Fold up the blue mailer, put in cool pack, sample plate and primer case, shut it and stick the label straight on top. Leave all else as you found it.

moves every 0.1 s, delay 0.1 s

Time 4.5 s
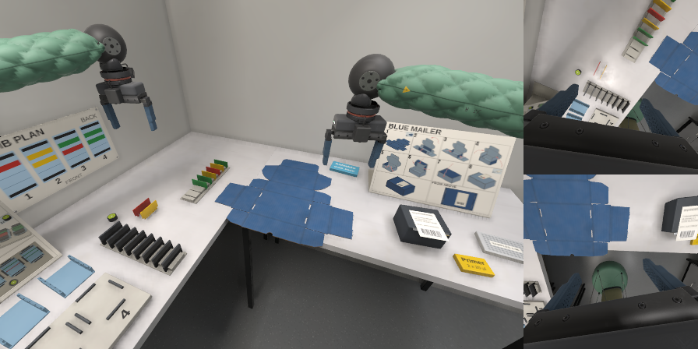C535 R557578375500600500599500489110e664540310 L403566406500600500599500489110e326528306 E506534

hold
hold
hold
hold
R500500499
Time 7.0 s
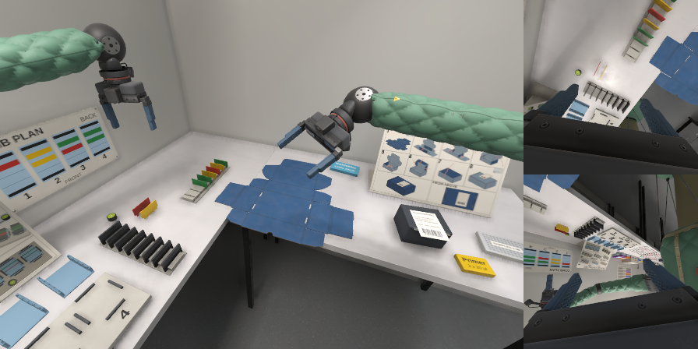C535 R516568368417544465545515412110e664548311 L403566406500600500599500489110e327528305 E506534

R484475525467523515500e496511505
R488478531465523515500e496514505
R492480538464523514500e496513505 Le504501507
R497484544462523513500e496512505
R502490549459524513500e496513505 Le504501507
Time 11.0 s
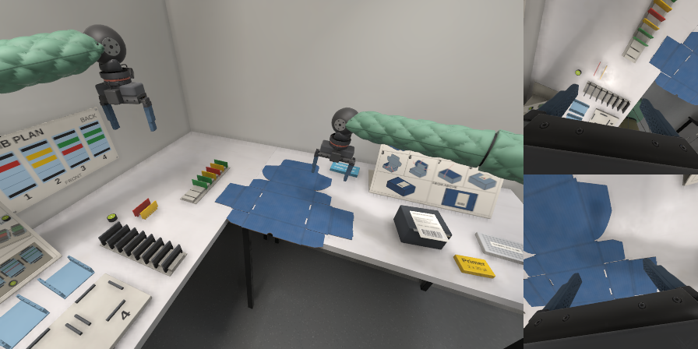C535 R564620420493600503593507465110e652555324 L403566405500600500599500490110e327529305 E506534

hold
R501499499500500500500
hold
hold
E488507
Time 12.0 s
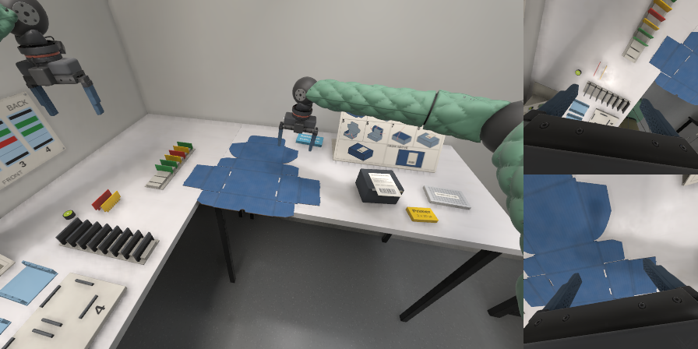C541 R526617430493600501598507483110e631553352 L371564385500600500600500509110e315526272 E495541

hold
hold
hold
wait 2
R501520499500500500468 L516511510500501500468
R501541499 L530524521500503499500
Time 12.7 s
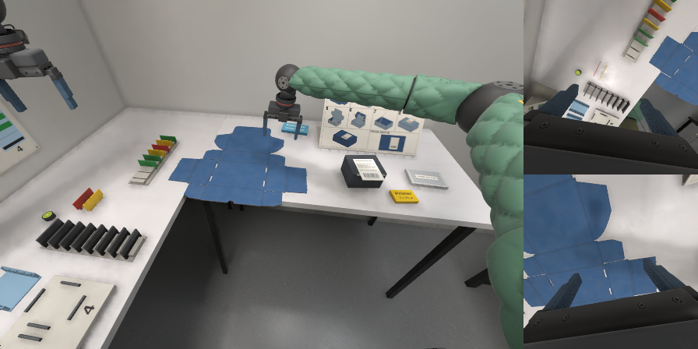C543 R517617431493600501599507488110e625554358 L364563380500600500599500513110e314526266 E493542

R502556499 L539532529500504499500e517500543
R502550500501500500500 L539530529500503499500e519498543
R501531498 L539529527500503499500e520500543
R500508498 L538528526501503499500e521504544
L538530525501504499500e522506544
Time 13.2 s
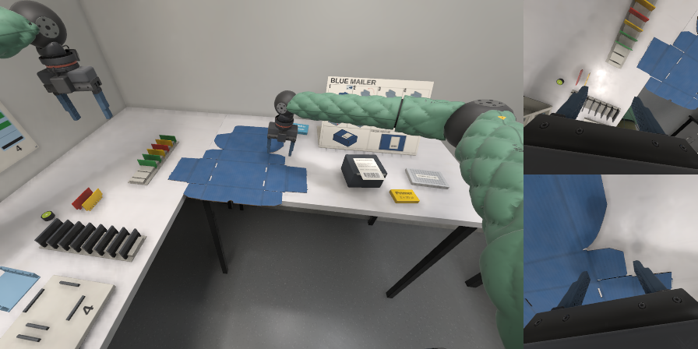C543 R518639431494600501599507488078e624563358 L381578392502600499600498508078e320525280 E493542

L537529526501504499500
R501499499 L538531528500503499500
L538530528500503499500
L538530528501503499500e530512545
L537529527501504499500e530510541
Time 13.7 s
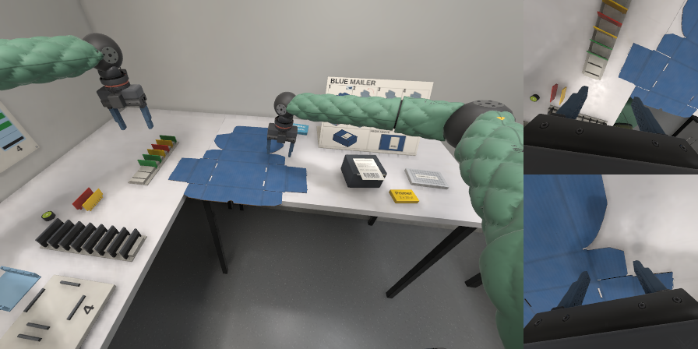C543 R517639431494600501599507488078e624563358 L402596408503600499600497501078e333529303 E493542

L537529526501504499500
L538529526501503499500
L538530527501503499500
L538530527500503499500e539518541
L537530527500503499500
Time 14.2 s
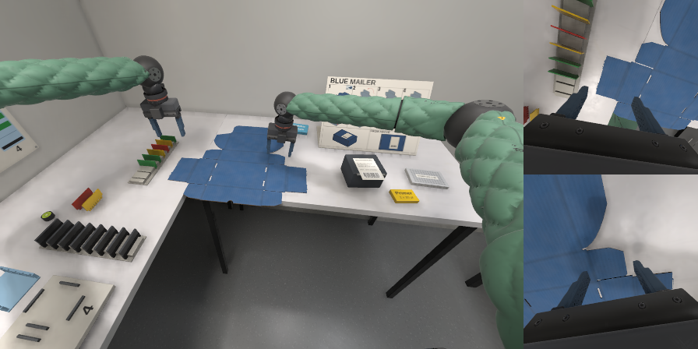C543 R517639431493600501599507488078e624563358 L421612423505600499600495495078e348536321 E493542

L538530527501504499500
L537529527501504499500
L535530525501503499500e542526533
L527537520501502499500e538527528
L519541514501502500500e533529523
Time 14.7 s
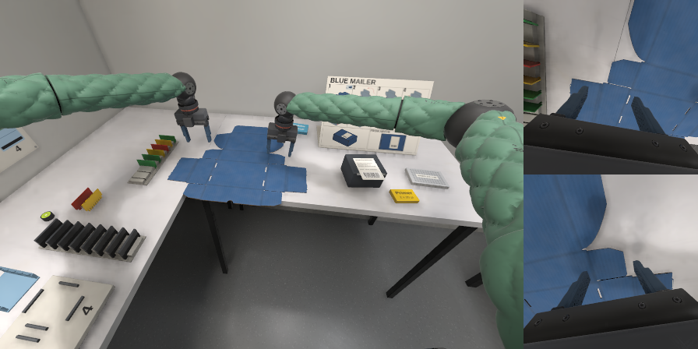C543 R517639430493600501599507488078e624563358 L438627436507600499599493489078e362543334 E493542

L508527506
L503510501
hold
hold
hold
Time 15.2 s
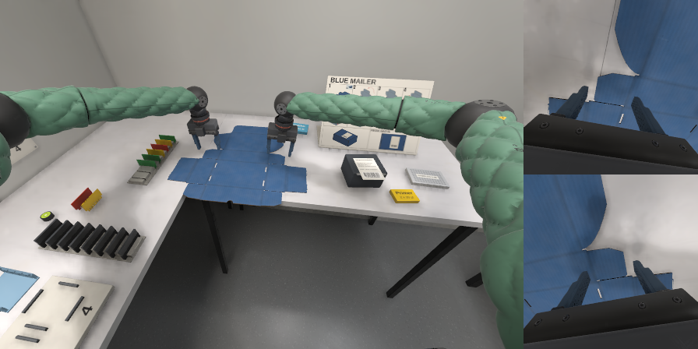C543 R517638430493600501599507488078e624563357 L443638439506600499599493487078e369549338 E493542

hold
R499498499 L499498499
L498497498
hold
hold
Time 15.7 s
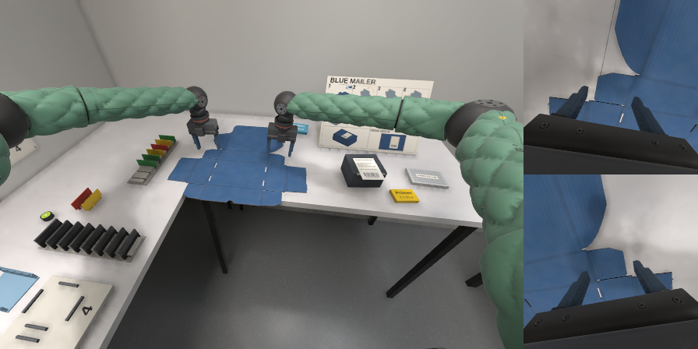C543 R517638430493600501599507488078e624562357 L442638439507600499599493487078e368549338 E493542

hold
hold
R499508499 L501509499
R498517498 L503519499500500499500
R497520498e490511504 L504521499
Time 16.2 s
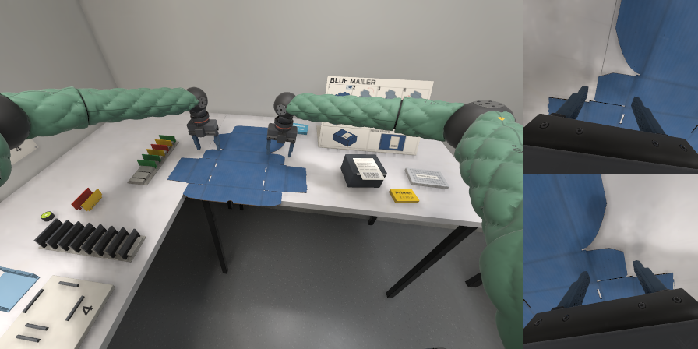C543 R517642430493600501599507488078e623564358 L443642440507600499599493488078e369552339 E493542

R497514499 L503514499
R498506500 L502506499
hold
R499502499500501501500
hold
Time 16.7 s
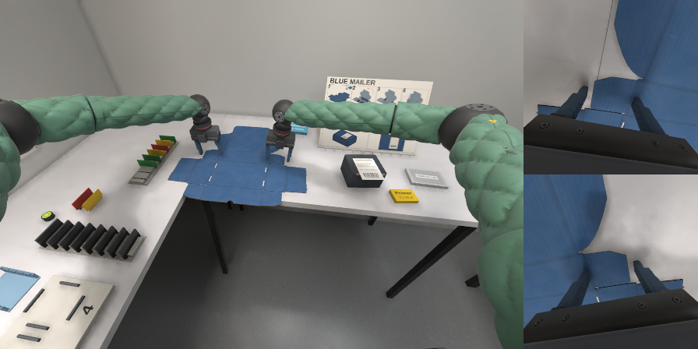C543 R516646431494600501599506488078e622565359 L444645440506600500599494487079e370554340 E493542

hold
R496500499500500501500 L503501498500500499500
R493499500500500500500 L506500498500500500500
R491499500 L508500497500500500500
R493498500500500499500 L507499497500500501500
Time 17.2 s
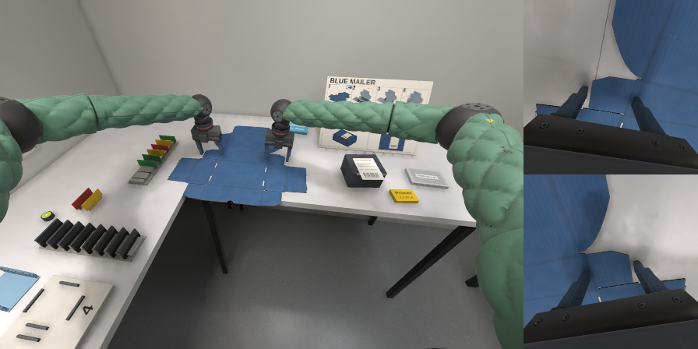C543 R515645431495600501599505487079e620565360 L445645440504600500599496488079e371553340 E493542

R495495499500500497500 L505496497500500502500
R496491499500500496500 L504492498500500503500e513497507
R495486498 L505486498
R494483498 L506482497
R491480499499500502500 L509480496498500499500
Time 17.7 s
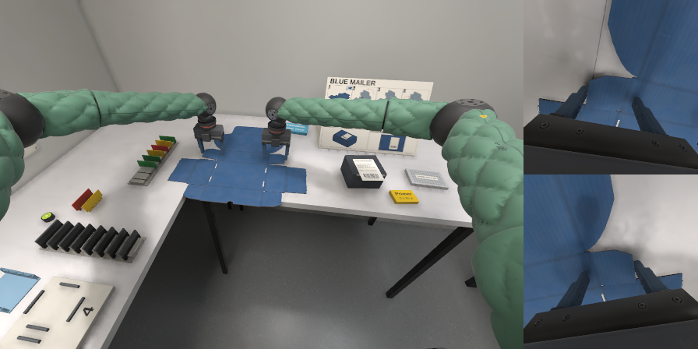C543 R513643430500600500599500487079e617563361 L446642439500600500599500488080e373550341 E493542

R487476501497500504500 L513477497496500497500
R483473502496500508500 L518474498494500493500
R479475502495500512480e492507503 L521476497493500489480e513507507
R479479502495501515500e496511501 L522479497492500486500
R479483502495501518461e499516499 L521483497491499484461
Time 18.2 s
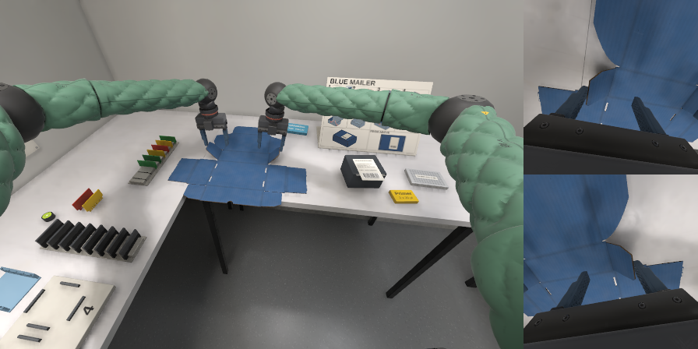C543 R507631432489599494599510486079e616561362 L453631439509599491599490489079e375547343 E493542

R480490502496502521500e502524497 L521492496490498481500
R480500502496503522478e502530496 L520500497490497479487
R480506503496504522500e500534496 L519507497491497479500
R480513502497503519500 L519513497492497483500
R481521502496502512500 L518521496493498489500
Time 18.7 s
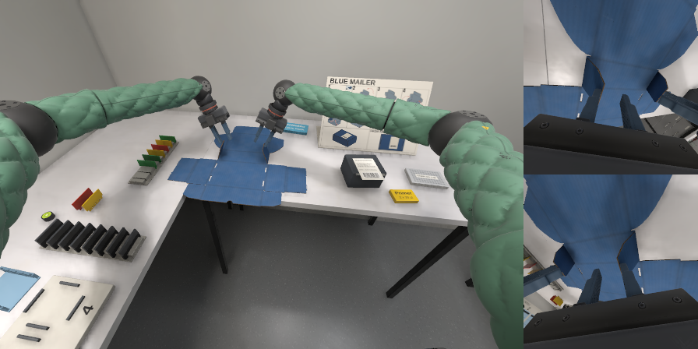C543 R496629434453588488587544480035e619573359 L464630438542587476590456498036e376560343 E493542

R483522501496501505500 L517522497495499496500
R486523500497500501500 L514524496497500500500
R490523499497500499500 L509522496498500502500
R495512499496499497500 L504512497497501504500
R500498499495499496500 L499498499496501505500e525499512
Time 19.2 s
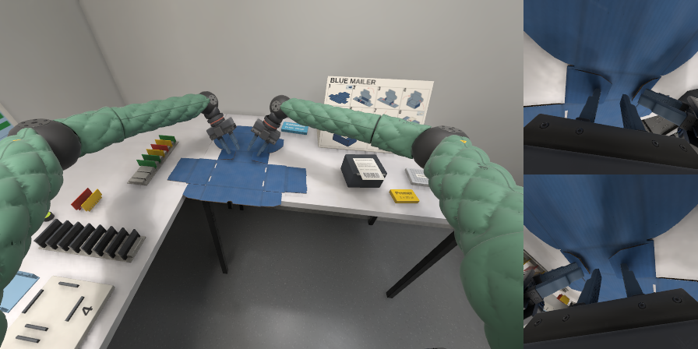C543 R490640434451585482586544476035e612581360 L470640437543585470590456502036e382568345 E493542

R506487498494498494500e483491509 L493487500495502507500
R513481498492497493500e483486510 L486480501494503509500
R519480497490495490500 L481480501493505513500
R522488495488494487496 L477488501492506515496
R521494495489493485500 L477495501493507517500
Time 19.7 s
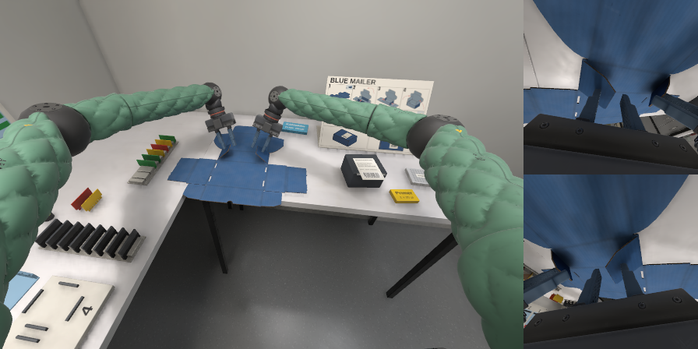C543 R497634433466587465593527476033e607573364 L463634437524587458596473500036e391559350 E493542

R519500496490492485493 L478501501494508516490
R521504499492492487500 L479505504495509514500
R522506501494492490474 L478506507497509512474
R516504501497494494500 L485504504499506507500
hold
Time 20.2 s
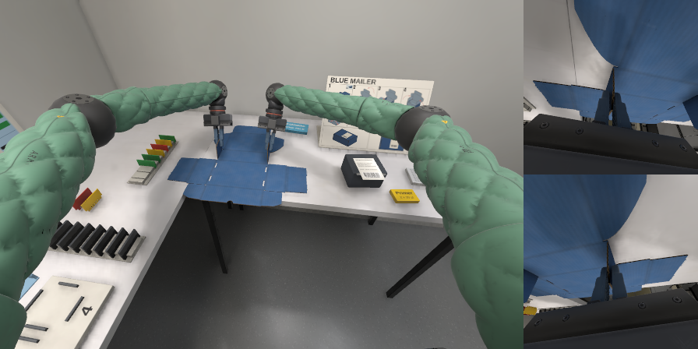C543 R508635433488587451599506487002e600570366 L453636440499586450599494488003e403558353 E493542

hold
hold
hold
R499498496509500499500e501496500 L498498496508500499500e491497499
R498495492518500497500e515488496 L498495493518500498500e466486491
R497493488526500496500e526484492 L497493488526500497500e446481483
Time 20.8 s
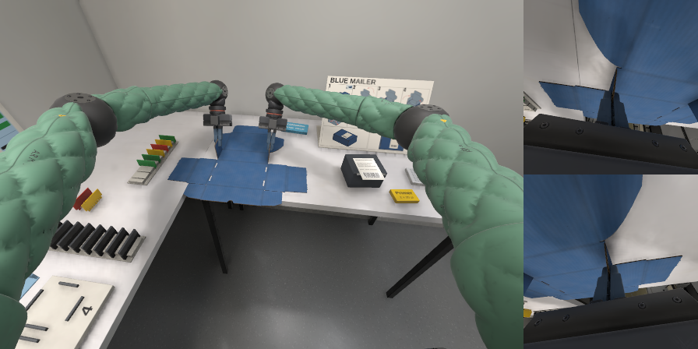C543 R507635433489588454599506488002e601569366 L453636440499588453599495487003e401556352 E493542

R497492486530500495500 L496492486529500497500e445484477
R498492485533500495500 L496492485533500496500e442484472
R498493484534500495500 L496493484534500496500e446486470
R498495483535500495500 L496495483535500496500e450491469
R498497483535500495500 L496497483535500496500e456496470
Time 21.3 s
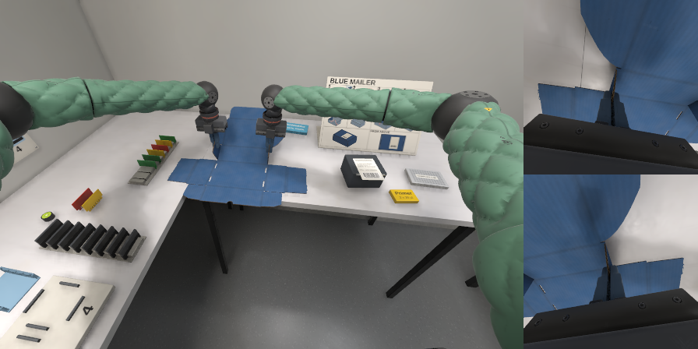C543 R507632426496599510599505490002e620557360 L452632433505599509599496485003e364542335 E493542

R498500483533500495500 L497500483533500496500e464502474
R499502484531500495500 L497502483531500496500e470503477
R499504484529501495500 L497504484529500496500e474515480
R499505485528501496500 L497506485527500496500e476531481
R498506486528500496500 L497507486527500497500e477544482
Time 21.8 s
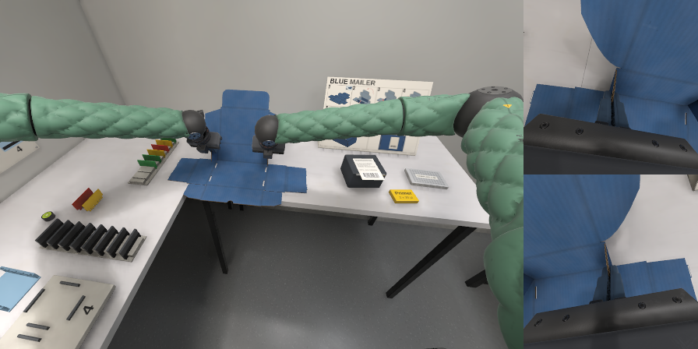C543 R506632419503579562600502492002e623557359 L451632426513579560598498482003e346547322 E493542

R499507488527500496500 L498508487527499497500
R499507489526501496500 L498508488526499497500
R499505492517501498500 L499506491517500498500
L499503496506500499500
R502497502491500501500 L501498503491499501500e509481512
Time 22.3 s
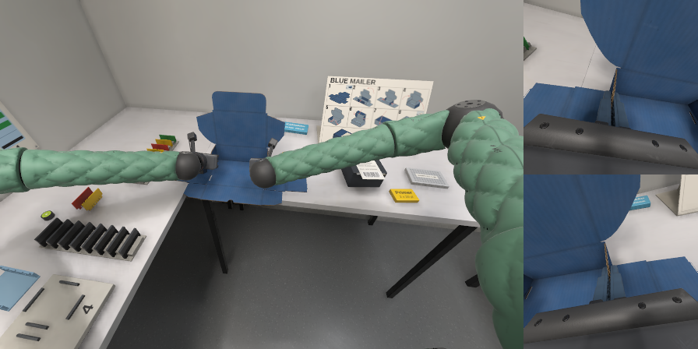C543 R505634414507548587600500492002e620565360 L451634421516549586598500482003e339566313 E493542

R503494507480500502500 L502495508480499503500
R503493511473500504500e508484497 L502493511473500504500
R503494511473500504500e503484499 L501494512472499504500
R503494512473500504500 L501494512473499504500e527472524
R503496513471501503500 L501495513471499504500e526499523
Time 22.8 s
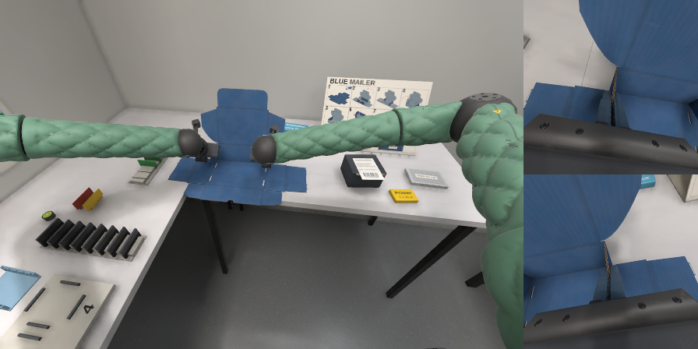C543 R505632419503577564600502493002e623556359 L451632426513577562598498482003e348544324 E493542

R503497515468501503500 L501497514469499504500e530516526
R502498512473501503537 L501497512473499503538e530517525
R502498506484501502500e492506504 L501498506485500502500e520511516
R501499500e495507503 Le510504508
R500498497500500500500
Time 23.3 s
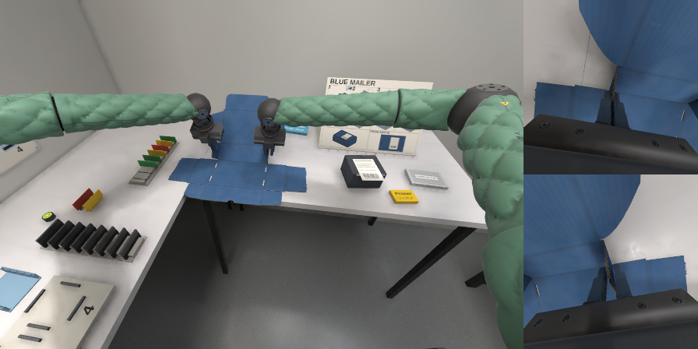C543 R506632423499596527600504491036e621556359 L451633431508596526599496483019e357548331 E493542

hold
R500497499
R500494492500500500538 L498494492499500500538
R500484476498500501500 L494484477498499500500
R501479459496501501500e510494496 L489479461496499500500
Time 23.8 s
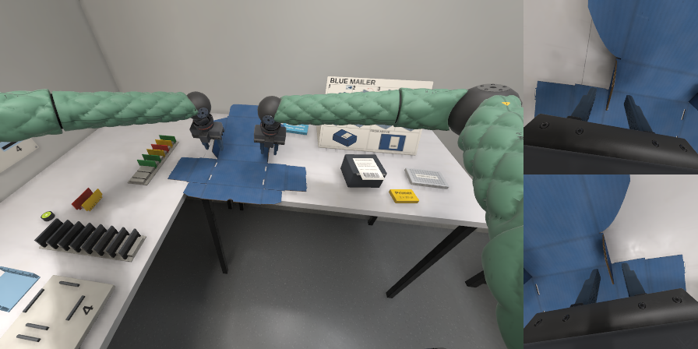C543 R506631423499596528600504491039e622554359 L451631430508596526599496484062e357547331 E493542

R503487448493501502500e511498494 L484487450493500500500
R504500445491501502500e511505494 L482499448490500500500
R505508444489501502500e512511493 L480507447489499500500e479504481
R505509446489500502500e512512493 L481509449489499500500e481503482
R506508446489500502500e513511492 L481508448489499500500e481504481
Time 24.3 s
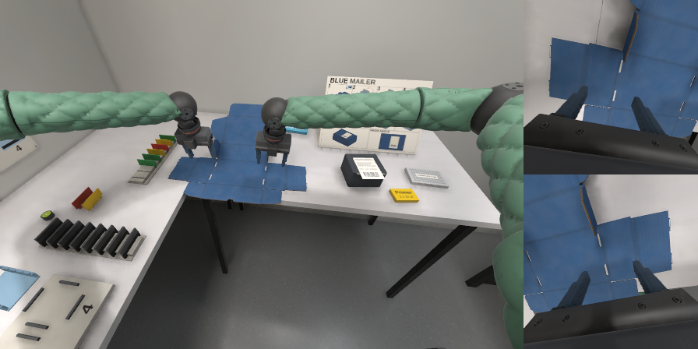C543 R508627399496599516599506489077e630553355 L444627407508599515599495485079e344544320 E493542

R505514449490501502500e511514493 L483514452490499501500e483510483
R504524461493501502500e506518496 L487524463492500500500e491514492
R502529473495500501500 L491529475494500500500
R501518488 L496518489
hold
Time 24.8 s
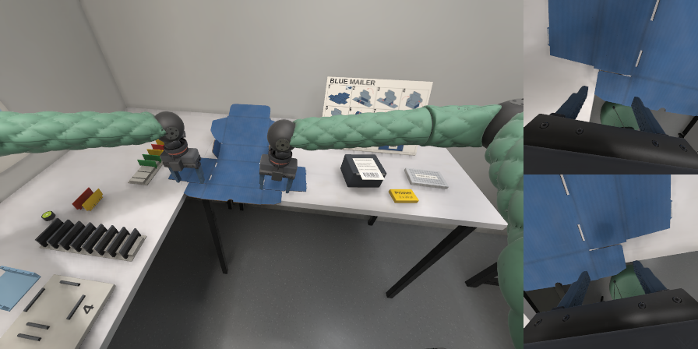C543 R510637377493600503599507488077e636560352 L436637387508600500599492487079e336547312 E493542

L500498499
hold
hold
hold
R501499500 L501498499
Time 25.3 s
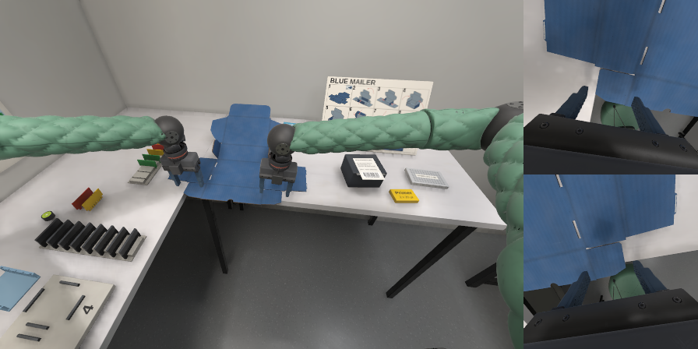C543 R510638376493600502599507488077e636561351 L436638386507600499599493488079e336548311 E493542

L502498499
hold
hold
L500499499
R501500499 L500500499
R501507501 L502508501
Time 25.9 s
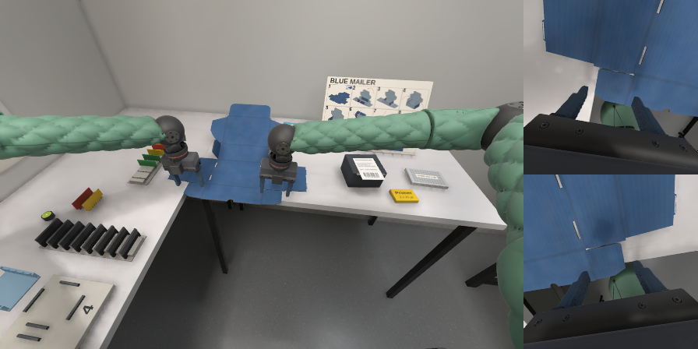C543 R511638376493600502599507488077e636561351 L436638386507600499599493488079e336548311 E493542

R500516504 L504516503500499500500
R499518504 L505518502
R497513502 L505513500
R495506500 L506506498
R494501499500500499500 L506501498500500501500
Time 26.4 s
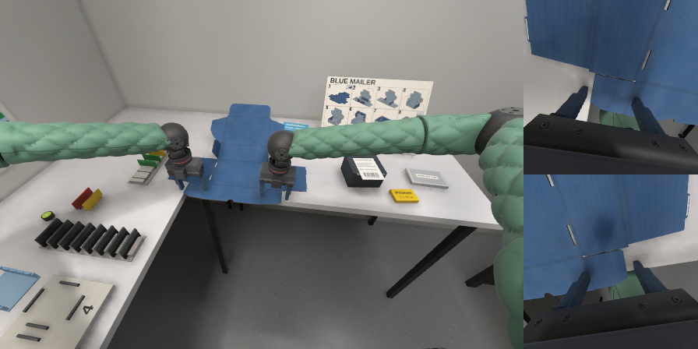C543 R510645378493600501599507488078e634564352 L438645386507600499599493489079e338552313 E493542

R493500500 L507500498500500502500
R494500500500500498500 L506500498500500502500
R496497500500500497500 L505496499501500503500
R497492500499500496500 L504492499501500504500
R496487499e489492507 L505487498501501503500e509492509
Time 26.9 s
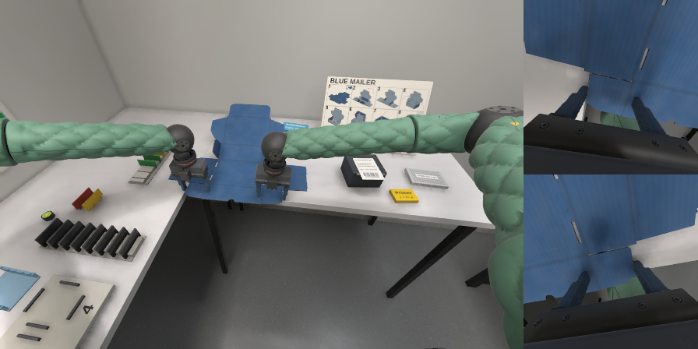C543 R508645378498600501599502488079e630563355 L440645386502600500599498489080e341550317 E493542

R495484499 L506484497
R492479500504499501500 L509480497503500498500
R488477500507499502500 L512477497506500496500
R483474500511499506500 L517474497509501492500
R479474501513499510480 L520475496510501487480
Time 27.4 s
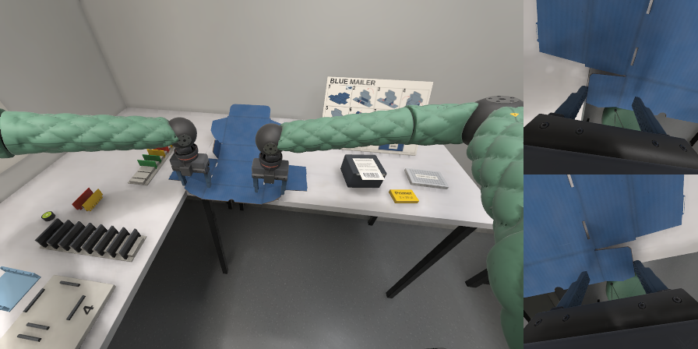C543 R505636378500600506599501488079e628558356 L443636386502600506599499488080e340546315 E493542

R478478501515498513500 L521478495511502484500e486508484
R479482501516497516461e511505494 L521482495512503481461e481512480
R480490501516496519500 L522492495511505478500e480521477
R480499502516494520481 L520499496510506477495
R479506501515493519500 L520506496510506478500
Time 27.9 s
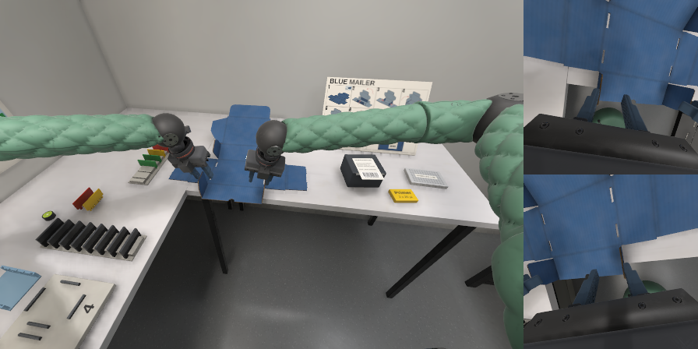C543 R496627380479593529597523495040e632558355 L452627385527594523595477482040e332549307 E493542

R480512500514494516500 L520512495510506481500
R482521500512495510500 L519521496509504487500
R484522501510498504500 L517522497509502494500
R487524500508500500500e484521507 L515523496508500498500
R490524499507501498500 L511524496507499500500
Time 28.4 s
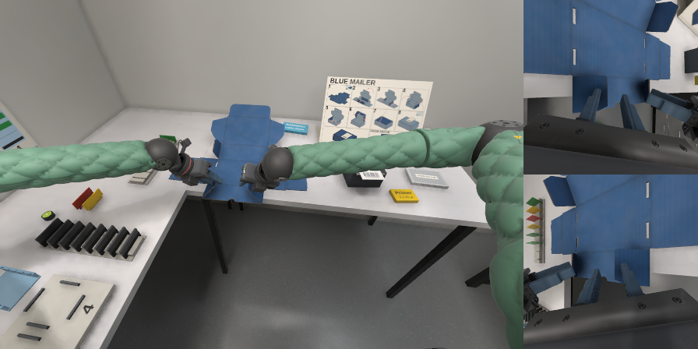C543 R485635380457578546590543512036e632575352 L462635383553578535584457467036e328565300 E493542

R496513499507502497500 L505514498507498502500
R500500499508502496500 L500501498509498503500
R507488498511504493500 L494488499512496504500e496504494
R513482497513505491500 L488482500515495505500e494507489
R519483497516508489500 L483483502518492507500e494514487
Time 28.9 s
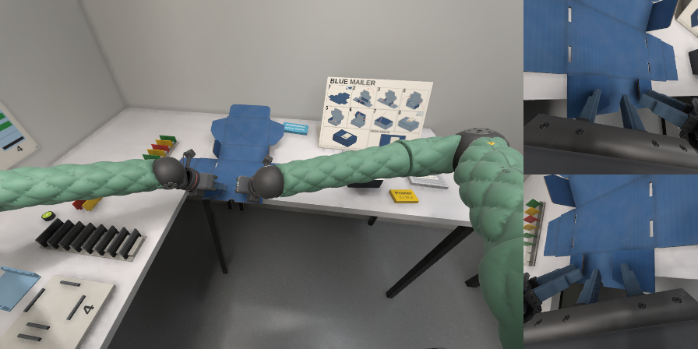C543 R485637380466573560594532513036e627577355 L462637383547573550588467465036e327570297 E493542

R522488498517511487496 L480489503520490509496
R522495498517513487500e478504511 L479496504519488509500
R521500498515513487494e476506511 L480501504517487509490
R522506495511515490500e479510509 L479505501514485507500
R523508492508516494474 L479507497510484504474
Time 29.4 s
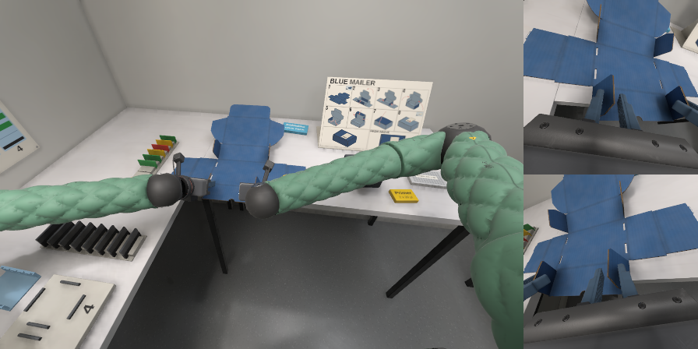C543 R496634379494557582600509501026e618578360 L452634385525558578597491476026e325581291 E493542

R517505493505511497500 L485505496505489502500
L495501497502495501500
hold
L501501499
hold
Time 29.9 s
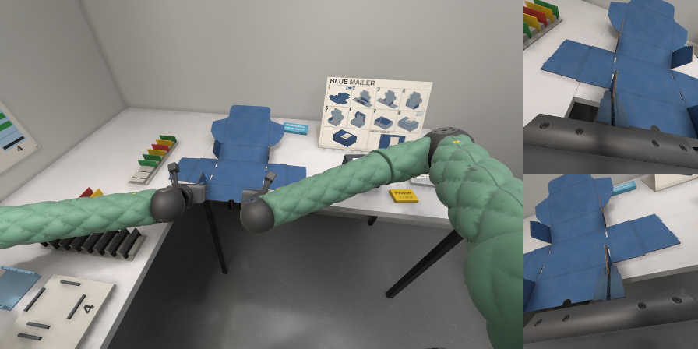C543 R501635378507552585599506489002e616581360 L446636384513552584599494489003e325585290 E493542

hold
R501499502490501501500 L501499503490500501500
R502496506481501502500e514491495 L501496506481500503500e506474522
R503493510474500503500e519486494 L502493510474500504500e511465530
R504493512472500503500e518485494 L502492511472500504500e515465533
R504493513468500503500e516486494 L502491513468500504500e520466537
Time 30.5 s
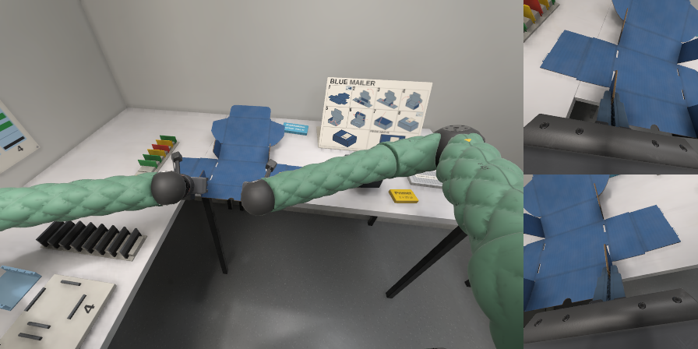C543 R501634381505572569599505487002e623576358 L447634387511573568599494490003e329573300 E493542

R504493515466500504500e512489495 L502492514466500505500e525470539
R504495516465501504500e508493497 L502493515465500505500e530476541
R504497516465501504500 L503495515466500505500e534483542
R503499516465500504500 L503498516466500505500
R503501516464500504500 L503500516465500505500
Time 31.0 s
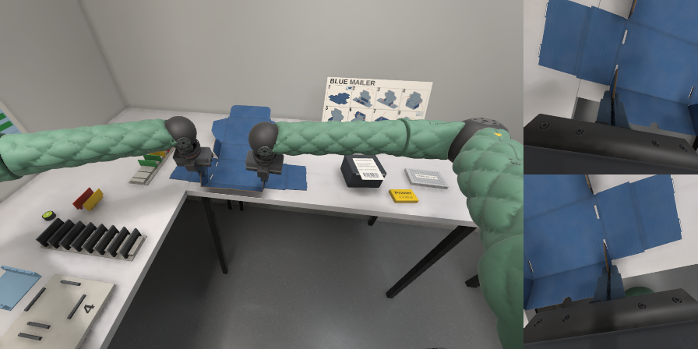C543 R502631387500597523599504484002e626572357 L447632394506597522600496492003e339563315 E493542

R503504516464500504500 L502503516465500505500
R503507516466500504500 L502505516467500504500
R503509514468500504500 L502507514469500504500
R502510512470500504500e474520508 L502508512472500504500e552514534
R502508506481500502500 L502506507482500503500e537511522
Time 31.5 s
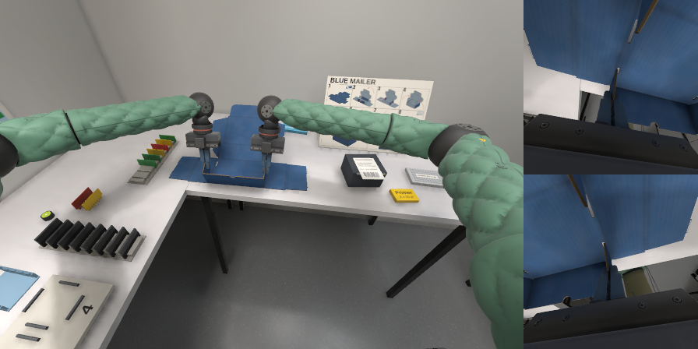C543 R503632395492592462599501483002e620578358 L448632402499592460600498493003e361564334 E493542

R501505500495500501500 L501503501495500501500e516504509
R499500492512500498500 L499498493513499499500
R498496486526500496500 L497494487527499497500
R498495482534500495500 L496493482535500496500
R498495482535500495500 L496494482536500496500
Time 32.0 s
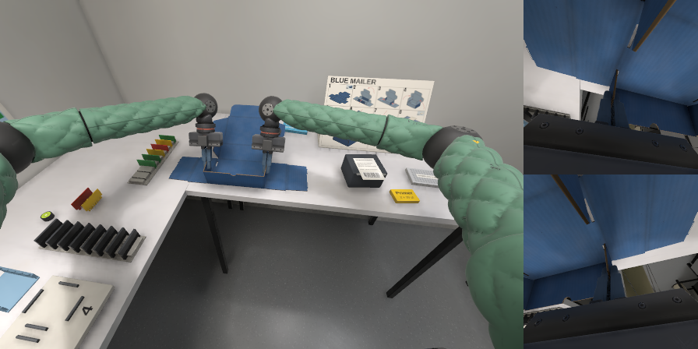C543 R503633395492592462598501482002e620578357 L448633401498592460600499494003e361563333 E493542

R498497483534499495500 L497496484535500496500
R498498485531499496538e505488499 L498497486531500496538
R499499490520500498500e501493500 L499498490521501498500
R500500495508500499500
L501498499502500500500
